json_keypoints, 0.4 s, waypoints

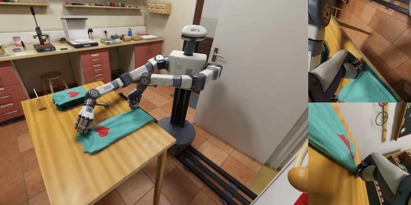R 827 -421 27, 64 -12 -76, 60 70 40, 0, tips 15 41 125, 21 55 127, 3 49 126, -12 47 121, -27 49 110. L 511 -255 25, 50 9 -86, 47 81 36, 0, tips 15 -44 123, 23 -55 127, 5 -43 124, -12 -47 122, -28 -49 110. Base. Camera 1275 103 625, -80 -24 -55, -31 95 5
{"right": {"points": [750.1, -406.3, 117.8, 821.2, -427.8, 23.1, 833.2, -413.9, 31.0], "thumb": [15.1, 41.0, 125.1], "index": [21.0, 55.0, 126.6], "middle": [3.1, 48.6, 126.4], "ring": [-12.2, 47.2, 121.2], "little": [-27.1, 48.9, 109.5]}, "left": {"points": [450.7, -266.4, 127.7, 515.8, -247.0, 28.3, 506.5, -263.1, 21.0], "thumb": [14.6, -44.0, 123.4], "index": [22.7, -54.5, 126.8], "middle": [4.5, -43.1, 123.6], "ring": [-12.3, -46.8, 121.9], "little": [-27.9, -48.9, 109.6]}, "base": [0.0, 0.0, 0.000]}

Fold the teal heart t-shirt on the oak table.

{"right": {"points": [747.9, -412.0, 114.0, 818.9, -433.1, 19.0, 830.9, -419.2, 27.0], "thumb": [21.4, 84.3, 99.7], "index": [19.0, 28.1, 113.3], "middle": [5.6, 34.8, 118.1], "ring": [-12.2, 48.0, 121.1], "little": [-27.1, 48.8, 109.5]}, "left": {"points": [449.0, -270.2, 124.8, 514.3, -250.7, 25.5, 504.8, -267.2, 18.1], "thumb": [21.3, -80.9, 99.5], "index": [18.8, -27.6, 113.0], "middle": [5.8, -35.3, 117.7], "ring": [-12.3, -46.7, 121.9], "little": [-27.7, -49.8, 109.6]}, "base": [0.1, 0.2, 0.000]}
